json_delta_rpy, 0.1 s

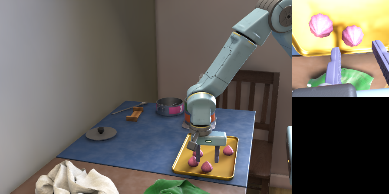R 458 295 51, 0 0 -100, -99 -15 0, 45. Camera 290 1201 566, 34 -89 -32, -94 -34 -4

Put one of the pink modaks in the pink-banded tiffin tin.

{"arm": {"position": {"x": 0.3, "y": -0.1, "z": -8.5}}}
